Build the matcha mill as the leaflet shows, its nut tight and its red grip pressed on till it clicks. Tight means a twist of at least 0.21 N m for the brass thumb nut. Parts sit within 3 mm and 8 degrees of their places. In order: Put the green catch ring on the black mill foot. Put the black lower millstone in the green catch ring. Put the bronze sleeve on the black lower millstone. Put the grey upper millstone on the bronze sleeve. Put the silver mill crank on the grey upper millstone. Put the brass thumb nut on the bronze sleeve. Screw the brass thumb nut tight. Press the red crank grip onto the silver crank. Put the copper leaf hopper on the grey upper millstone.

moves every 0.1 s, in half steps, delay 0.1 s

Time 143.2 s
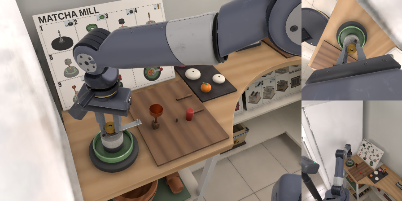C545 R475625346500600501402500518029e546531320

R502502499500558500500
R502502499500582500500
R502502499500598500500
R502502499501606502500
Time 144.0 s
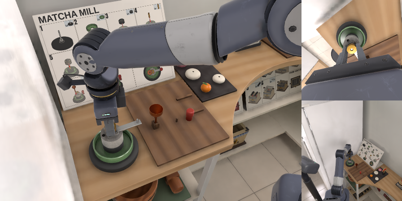C545 R474625346500600500491500600029e546532320

R502502499501608502500
R502502499501610502500
R502502499500608500500
R501502497500610500500
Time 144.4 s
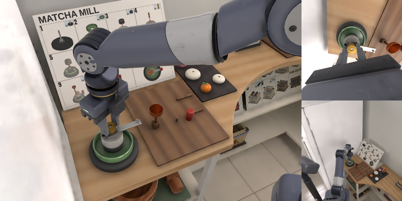C545 R474625346500600500567500575029e546532320

R501502497502610499500
R501502497500608500500
R501502497501608502500
R502502499501610502500
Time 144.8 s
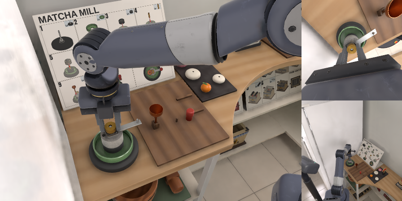C545 R475625347500600500600500502029e546532320

R502502499500608500500
R500502500500608500500
R500502500501608502500
R500502500501608502500
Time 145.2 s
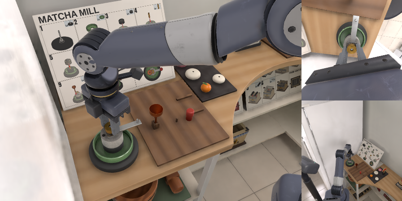C545 R475625346501600500570500428029e546532320

R500502500501606502500
R500500500503584501500
R500500500503558501510
R500500500501530502509
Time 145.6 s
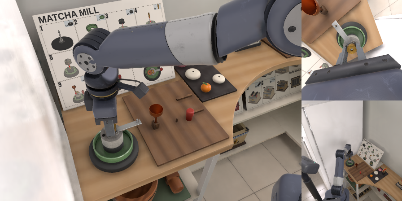C545 R475625346501600500508500400029e546532320

R502500499500510500500
R502500499
hold
hold
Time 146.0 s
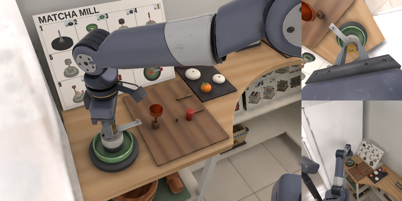C545 R474625346501600500500500400038e546532320

hold
R503498501500472500500
R503498501500440500500
R502498499500414500500
R502498499500396500500
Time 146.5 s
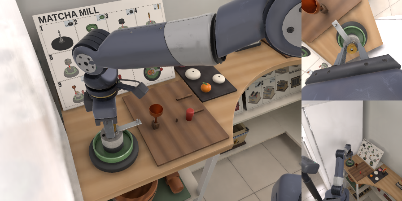C545 R474625347501600500522500402038e546532320

R502498499500388500500
R503498501498386501500
R502498499497386499500
R502498499499388498500
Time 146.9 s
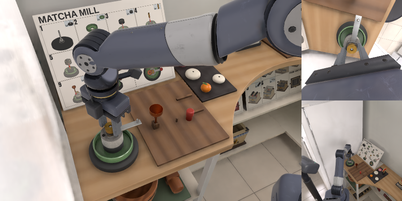C545 R474625346500600501587500451038e546532320

R502500499500386500500
R503500501500384500500
R503498501500386500500
R502498499499386498500
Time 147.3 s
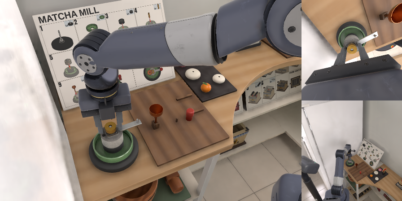C545 R474625346500600501594500534038e546532320

R502498499499386498500
R502498499498386501500
R502498499498388501500
R503498501500386500500
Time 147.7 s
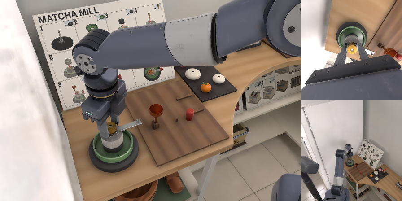C545 R474625346500600500534500594038e546532320

R502498499500386500500
R502498499499386498500
R502498499499388498500
R502500499500386500500
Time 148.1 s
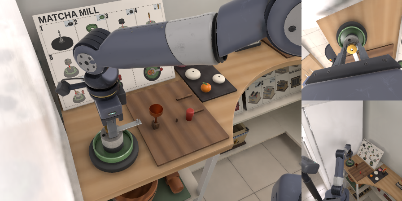C545 R474625346500600500451500587038e546532320

R503500501500386500500
R503498501500384500500
R502498499500388500500
R502498499500392500500
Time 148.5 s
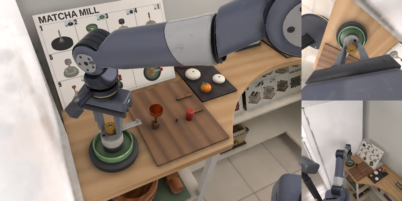C545 R474625346500600501402500518038e546532320

R502498499500414500500
R502498499500442500478
R502498499500468500500
hold
